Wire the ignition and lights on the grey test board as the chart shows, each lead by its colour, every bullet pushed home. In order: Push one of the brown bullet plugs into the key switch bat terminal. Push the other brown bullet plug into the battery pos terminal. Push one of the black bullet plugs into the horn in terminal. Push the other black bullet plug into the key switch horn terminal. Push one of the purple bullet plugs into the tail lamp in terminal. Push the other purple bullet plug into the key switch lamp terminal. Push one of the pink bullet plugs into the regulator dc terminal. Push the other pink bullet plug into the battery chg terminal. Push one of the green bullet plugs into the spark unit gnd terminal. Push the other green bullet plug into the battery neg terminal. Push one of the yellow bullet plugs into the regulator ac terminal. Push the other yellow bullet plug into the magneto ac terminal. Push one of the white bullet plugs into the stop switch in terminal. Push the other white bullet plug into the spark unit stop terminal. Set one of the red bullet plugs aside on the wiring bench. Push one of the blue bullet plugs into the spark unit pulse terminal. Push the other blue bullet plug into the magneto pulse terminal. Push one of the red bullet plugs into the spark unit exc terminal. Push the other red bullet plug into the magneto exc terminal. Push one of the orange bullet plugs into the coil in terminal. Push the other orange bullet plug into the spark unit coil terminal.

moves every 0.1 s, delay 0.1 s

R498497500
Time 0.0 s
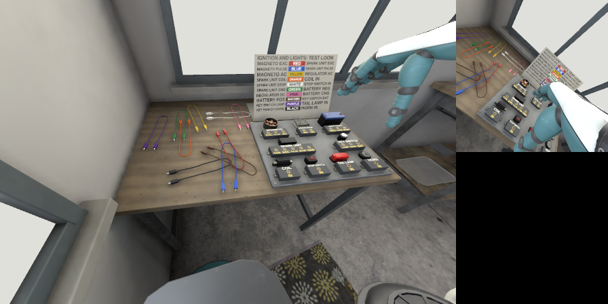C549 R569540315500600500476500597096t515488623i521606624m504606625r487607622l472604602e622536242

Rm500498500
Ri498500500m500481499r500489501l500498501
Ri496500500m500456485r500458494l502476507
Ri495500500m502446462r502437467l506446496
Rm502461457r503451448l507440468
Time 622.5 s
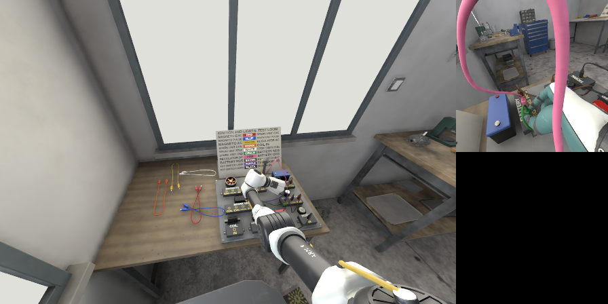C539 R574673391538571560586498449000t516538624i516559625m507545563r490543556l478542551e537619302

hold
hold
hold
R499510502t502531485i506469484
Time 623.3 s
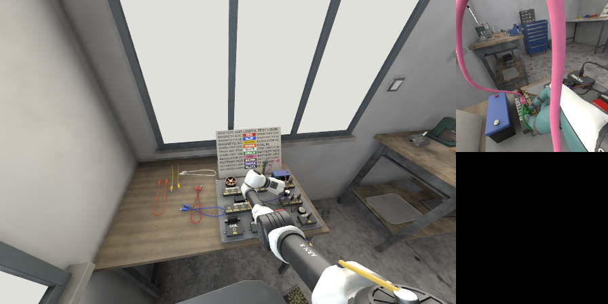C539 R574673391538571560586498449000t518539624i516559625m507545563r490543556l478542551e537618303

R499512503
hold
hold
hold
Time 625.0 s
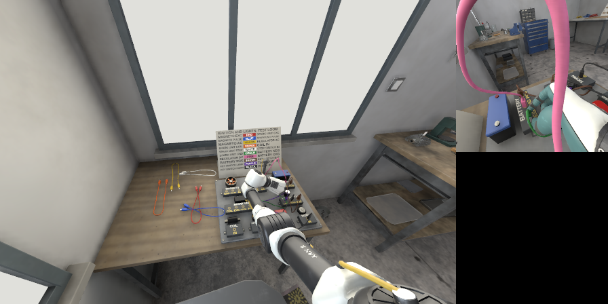C539 R574673390537571560586498449000t508538624i519556625m507545563r490543556l478542551e537619301

hold
hold
Rt507517494i498485494
R502507501t507515495i498488495
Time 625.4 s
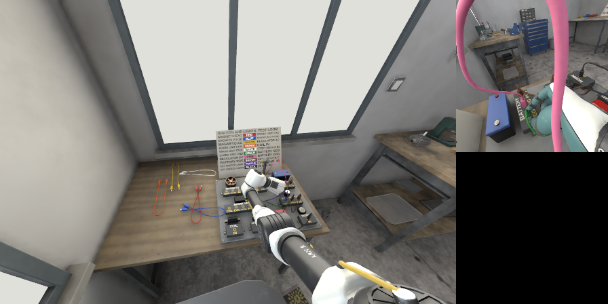C539 R574673390537571560586498449000t509538624i520556625m507545563r490543556l478542551e537619301

Rt507513496i499489496
Rt507513496i501490496
Rt506513497i501491497
Rt506512497
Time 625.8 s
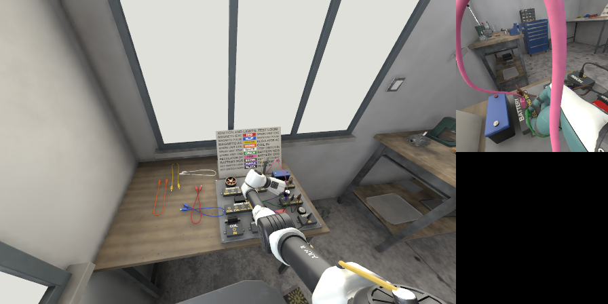C539 R575673390537571560586498449000t510536624i516556625m507545563r490543556l478542551e537619301

Ri501492497
hold
hold
R502506503t504516495i502488496
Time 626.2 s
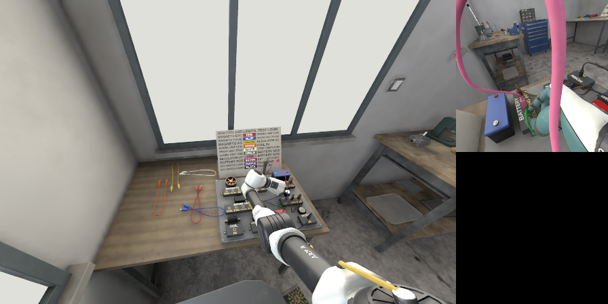C539 R575673390537571559586498449000t512535625i516557625m507545563r490543556l478542551e537619301

R503505504t504517495i502487496
hold
R504505504i502487495
hold
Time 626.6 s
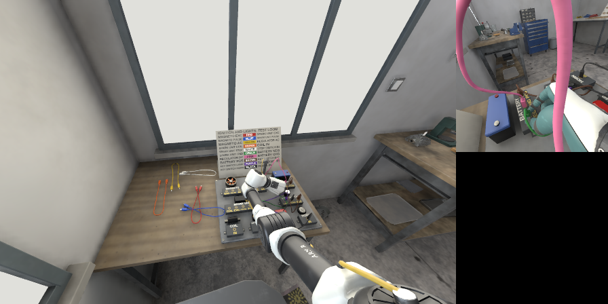C539 R575673391537571559586498449000t512535625i516556625m507545563r490543556l478542551e537619302

R504506504
hold
hold
hold
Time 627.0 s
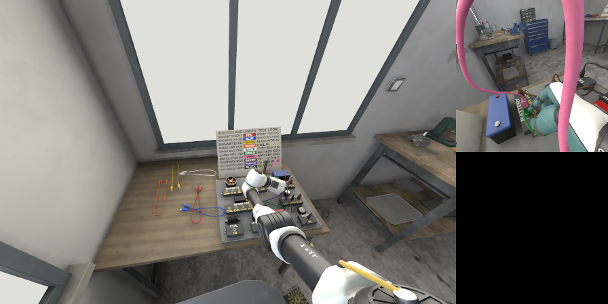C539 R575673391537572559586498449000t512535625i516556625m507545563r490543556l478542551e538619302

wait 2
R503507502t505525491i504481492
R503508502t505527489i504479490
Rt505528489i504478490
R502509501
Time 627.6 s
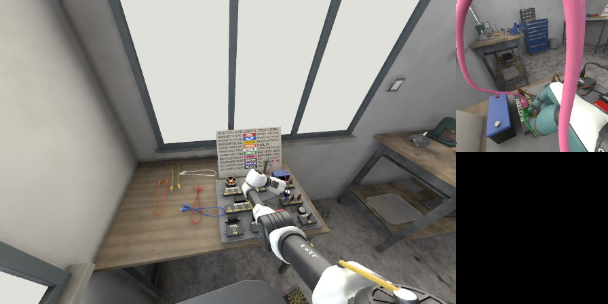C539 R575673391537571560586498449000t512535625i516556625m507545563r490543556l478542551e538619302

hold
hold
hold
hold
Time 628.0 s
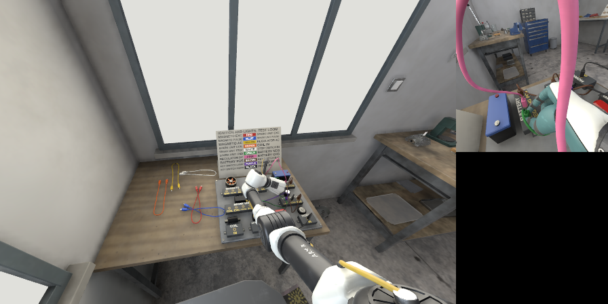C539 R575673391537571560586498449000t512535625i518555625m507545563r490543556l478542551e538619302

Rt505522492i502484493
R503507502t504518494i501487495
R503506502t504515495i500490496
R502505502t503513496i499492497
Rt503512497i500493498
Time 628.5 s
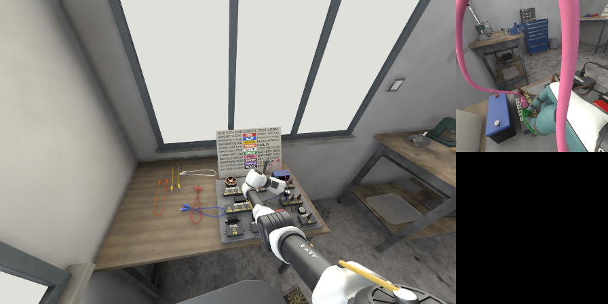C539 R575673391537571560586498449000t513535625i517556625m507545563r490543556l478542551e538619302

Rt503511497i500494498
Rt503510497i501495498m500500501r500500501l501499501
Rt503510498m500500502r500499502
Rt503509498i501496499m500500503l501499502
R502505502r500499502
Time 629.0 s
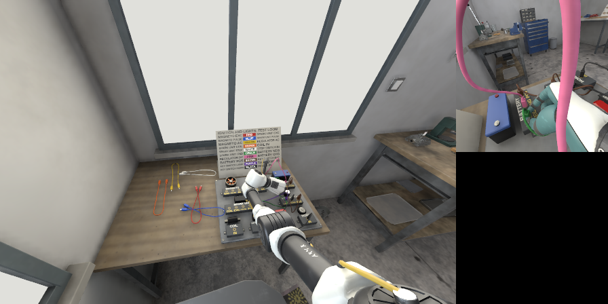C539 R575673391537572559586498449001t513534625i516556625m507545564r490543557l479541552e537619302

Rm500499502
R502504502t502508498i500496499r500500501l500500501
R502503503t501504498i499499499m500499503r500499503l500500502
R503502503t501500499i499502500m500500505r500499505l500499503
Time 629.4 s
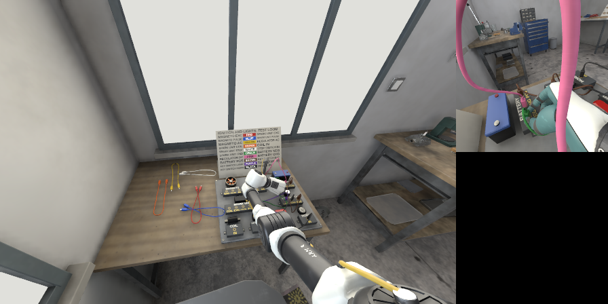C539 R575673390537572559586498449001t514534625i516557625m507544566r490542559l479541553e537619302

Rt501499499i499503500m500500504r500500504
Ri500503500r500501503
Rt502501499i500502500m500500502r500500502l500500502
Rm500500502
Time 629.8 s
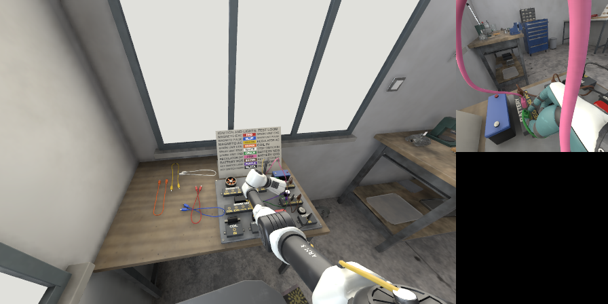C539 R575673390537572559586498449006t514531625i516560625m507544571r490541564l478540556e538619302

Rt502503499m500500502r500499501l500500502
Rt502504500m499500502r500499501
Rt501501500i500496500l501499502
Rm500500501
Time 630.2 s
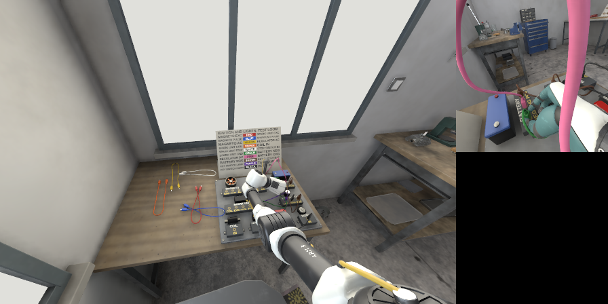C539 R575673390537572559586498449006t515531625i516561625m506544574r490540566l478540559e538619302

Ri500496500
Rt500501500i500496500
Ri500496500
Ri501495500
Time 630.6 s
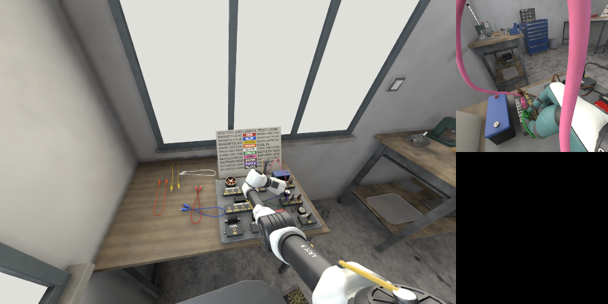C539 R575673390537572559586498449005t515530625i516555626m506543574r490540566l479539560e537619302

hold
Rt501508498i501495498m500500499l500500499
R500503503t501514497i501490496m500500497r500500497l500500498
Rt502515496i502489495l501500497
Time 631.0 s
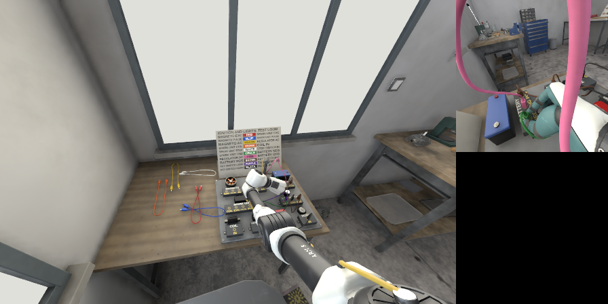C539 R575673390537572559586498449004t515530625i517553626m506544574r490540566l479539559e537619302

Ri502489496m500500497r500500497
R500504503m500500497r500500497l501501497
Rm500500497r500500497
Rm500500497r500500497l500500498
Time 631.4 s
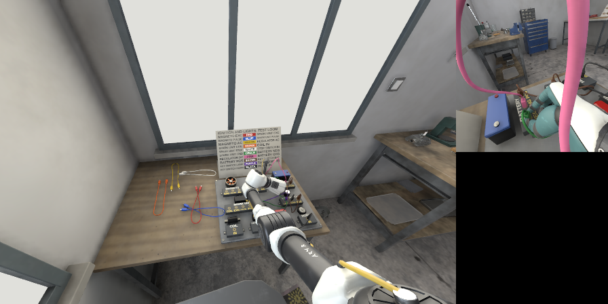C539 R575673390537572559586498449002t515532625i517554626m506544569r490540562l479539556e537619302

Rt501513497m500500497r500500497l500500498
hold
Rm500500497r500501498l500501498
hold
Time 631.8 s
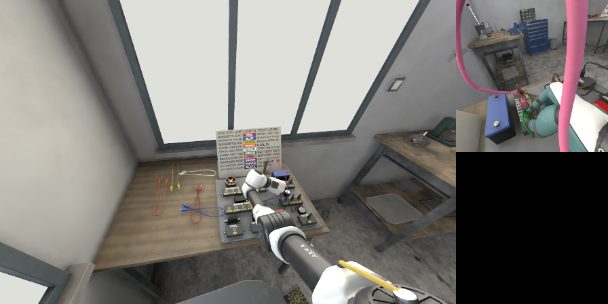C539 R575673390537572559586498449002t514532625i517554626m506544566r491540559l479540553e537619302

R501502502
R501501502m500501498r499501499l500501499
R502500502
hold
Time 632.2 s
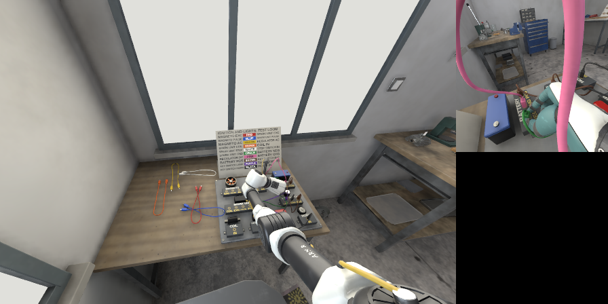C539 R575673390537572559586498449002t514532625i516554626m507544563r490541557l479541552e537619301

R503501502r500501499l500501499
hold
hold
R501502503
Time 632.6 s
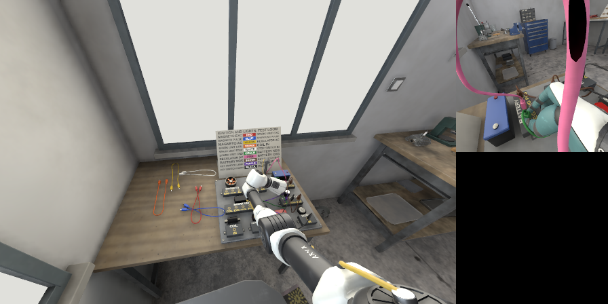C539 R576673390537572559586498449002t514532625i516554626m507545563r490542556l478542551e538620301

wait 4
R501501503502500503500
R501501502503500506500
R501501502504500508500
R501502501504500509500
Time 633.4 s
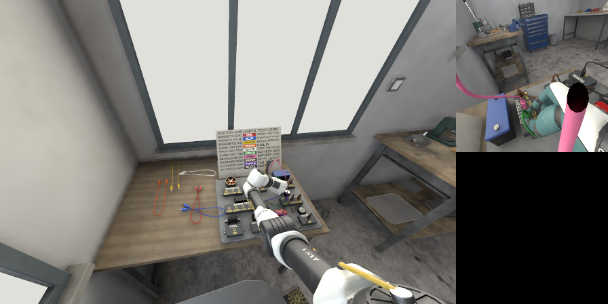C539 R576673390533572561586504449002t514532625i516554626m507545563r490542556l478542551e539621299

R501501502505500509500
R501502502505500508500
R501502502
R501503502501500502500
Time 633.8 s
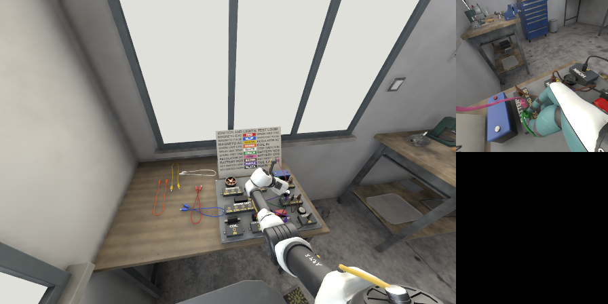C539 R576672390525571566585517450002t514532625i516554626m507545563r490542556l478542551e541624295

hold
R500504502
R500504502
R500505502
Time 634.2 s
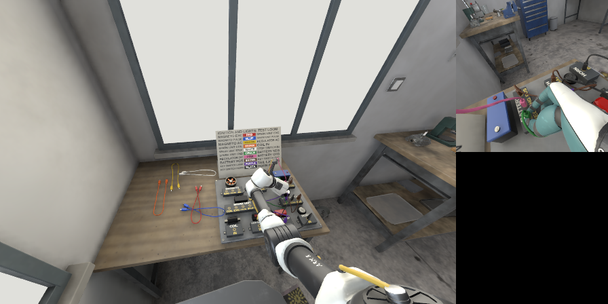C539 R576673390525571566585518450002t514532625i516554626m507545563r490542556l478542551e542625295

hold
R500505502
hold
hold
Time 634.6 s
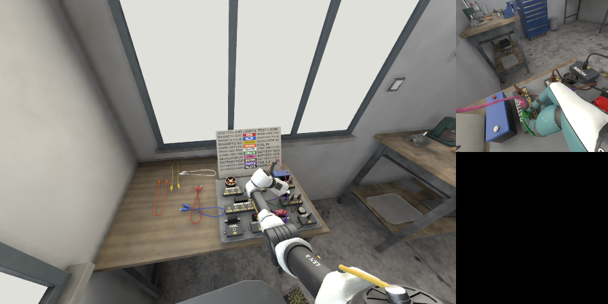C539 R576674390525570566585518450002t514532625i516554626m507545563r490542556l478542551e542625295

hold
Rt502518494i503482493r500501500l500500501
R501505503t503522492i504478491
R501506503
R500507502t503522492i504478490l501500500
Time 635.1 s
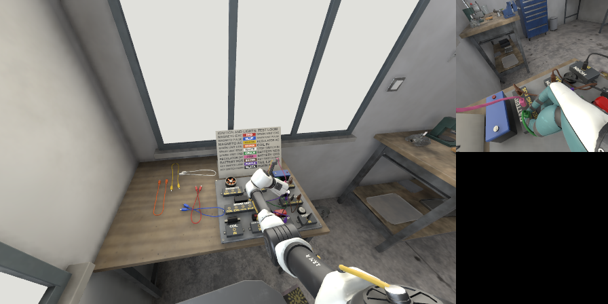C539 R576674390525570566585518450002t514533625i517554626m507545563r490543556l478542551e542625295

R500507502
R500508502
R500507503
hold
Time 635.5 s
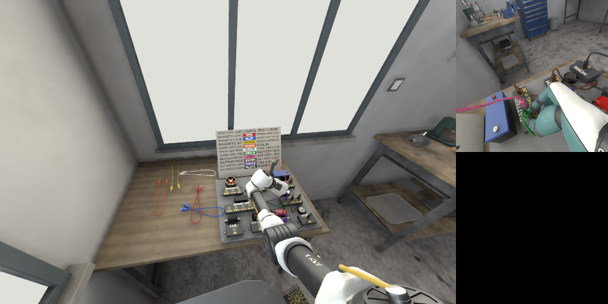C539 R576674390525570567585518450002t514532625i516553626m507545563r490543556l478542551e542624296

hold
R500508502t504531487i506470484
Rt505535484i507466481
R499509502
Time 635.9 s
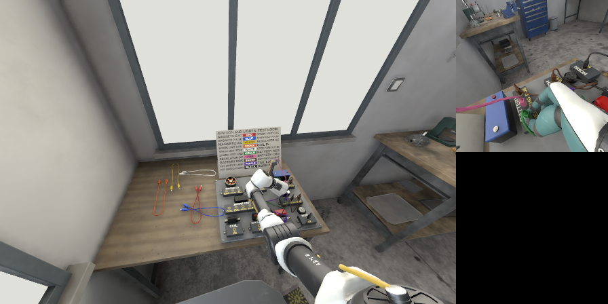C539 R576674391525570567585518450001t514533625i516553626m507545563r490543556l478542551e541624296

R499510502t505535484
R499511502
hold
hold
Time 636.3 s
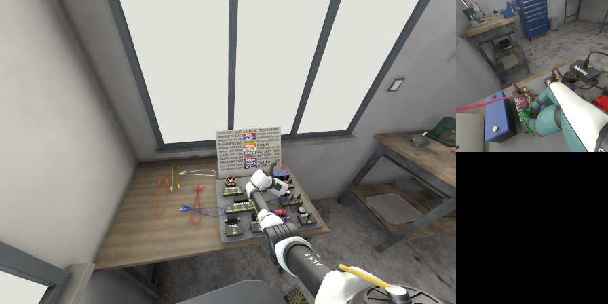C539 R576675391525570567585518450001t514533624i517553626m507545563r490543556l478542551e541624296

hold
hold
R499511502t506541479i508460475
R499512502t506542478i509459474
R499513501i509459473
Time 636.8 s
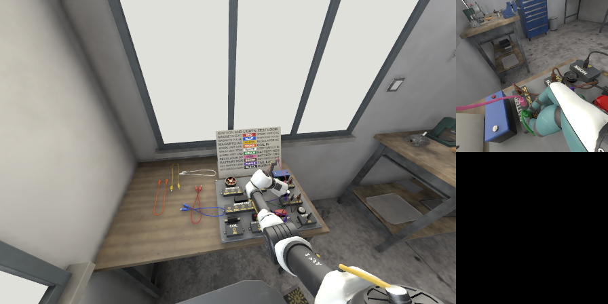C539 R576675391525570567585518450001t514533624i517553626m507545563r490543556l478542551e541624297

Ri509458473
R500514501
R500514501
hold
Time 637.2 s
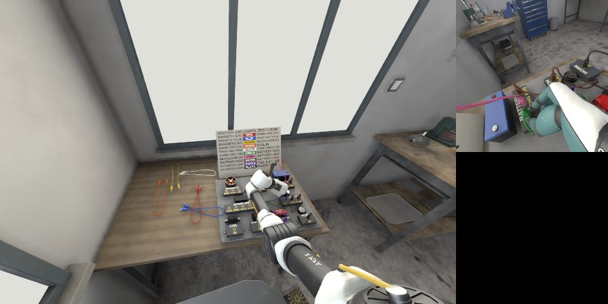C539 R576675391525570567585518450000t515534624i517554626m507545563r490543556l478542551e541624297

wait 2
R500512501t505538481i508461477m500500501
R500508502t503523491i504479490m500499505r500500503l500499501
R500504503t501504499i500501498m500499509r500497505l501496505
R500501503t501497500i499509499m500501508r500498505l501497507
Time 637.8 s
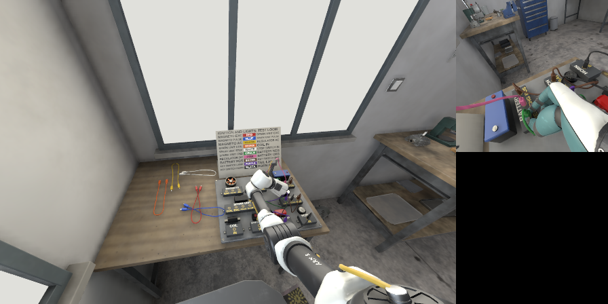C539 R576675391525570567585518450001t514534624i516554626m507544566r490542558l478541552e541624297

R499500503t501496500i499510499m500501504l500499506
R499499503t501496500i499509500m500500502r500500502
R498499503i500503500r500500502l500500503
R498499504t500498500m500499501r500500502
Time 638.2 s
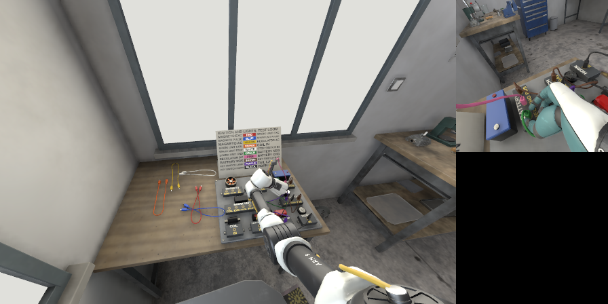C539 R575674390525571566585518450009t515530624i515565625m507544573r490541563l478539559e541624296

Ri500498500m500499501r500500502
Rr500500502l500500501
hold
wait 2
R500500502499500498500l501501500
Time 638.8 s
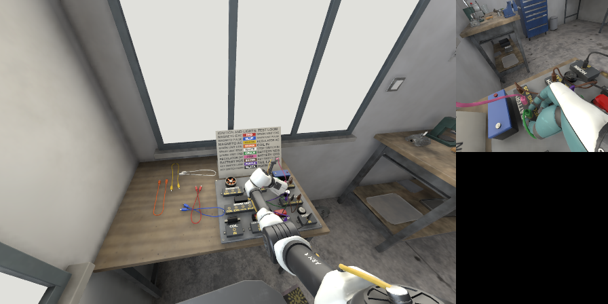C539 R575674391525571566585518450009t515530624i515563625m507543574r490541566l479539561e541624296

R499497502498500496500t500499501l501501499
R498493502497500495500
R498492502496500494500l500500499
R499491503496500493500
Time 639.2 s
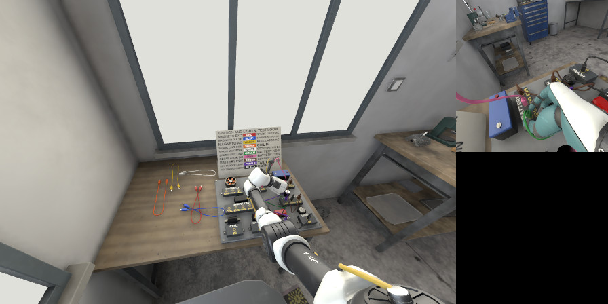C539 R574672391528571564585512449009t515530625i516563625m507543574r490541566l479540560e540623297

R500492504496500493500
R500493504497500494500
R500495503497500496500t500499500
R500497503498500497500
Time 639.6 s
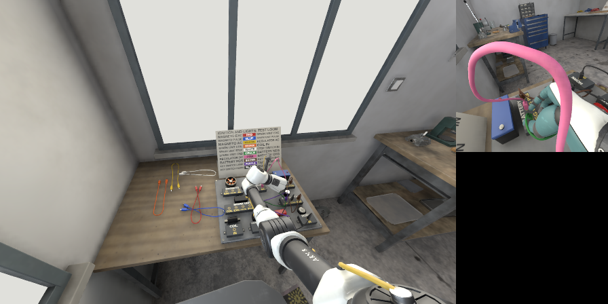C539 R574668391534572561586502449008t515530625i515563625m507543574r490541566l479539560e538621299

hold
Rt500499500
hold
Rt500498500
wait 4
Rt501497500
hold
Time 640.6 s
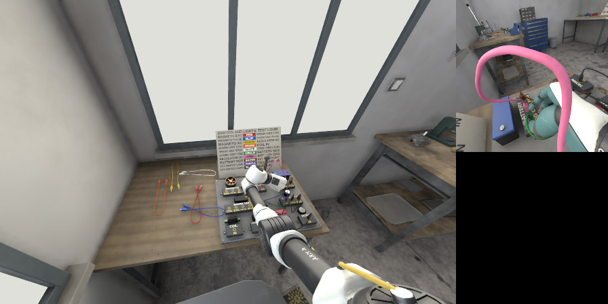C539 R574667391536572560586500449007t515531624i515563625m507543574r490541566l479539560e538621300

hold
hold
hold
hold
hold
hold
Rt501498501
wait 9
R500502502t500505500i500496500
R499503502t500506500
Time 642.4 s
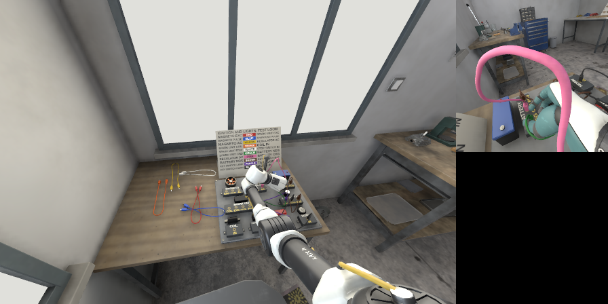C539 R574667391536572560586500449008t515530625i515563625m507543574r490541566l479539560e538621300

R499504501t500506500
R500504502t500501499i500498500
R501505502t501510496i502490497m500500499r500500499l500500499
R501505502t499500500i500497500m500500501r500499500l500499500
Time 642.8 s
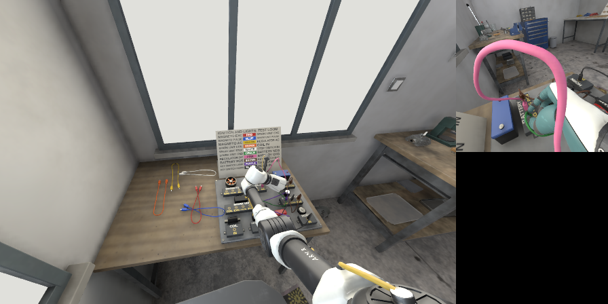C539 R574668391536572560586500449000t515537624i516559625m507543574r490541566l479539560e538621299

R501507501t500509497i501492497m500500499r500500499l500500499
R501509501t502523490i504479490m500500497r500500497l500500497
R501511501t504533483i506470483
R501513501t504530485i506473485m500500497r500500497
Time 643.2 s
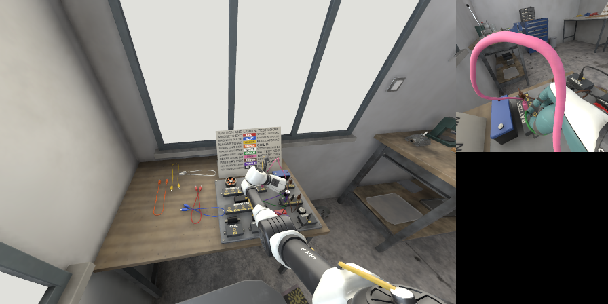C539 R574669391536571560586500449000t515540623i516554624m507543572r490540563l479539557e538621300

R500515501t503527487i505474486m500500497r500500497l501501498
R499518502t503525488i505476487m500500497l501501498
R499520501t502522490i504478489m500500497r500500497l501501498
R499521501t501519491i503481491m500500497l500500498
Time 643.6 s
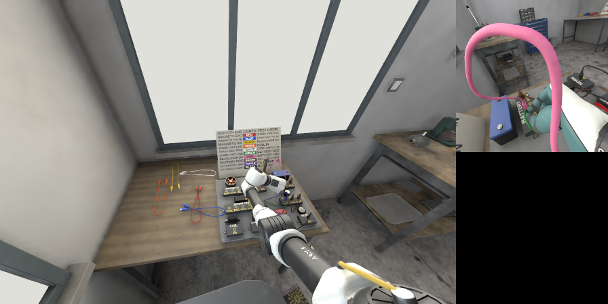C539 R574670391537571561586500449000t516542623i517555624m507543568r490540560l479540555e538620301

Rt501518493i503483493m500500497r500501497l500500498
R500518501t501516493i502484493m500500497l500500498
Rt499515494i500486494m500501498l500501498
Rt498509497i499491497r499501499
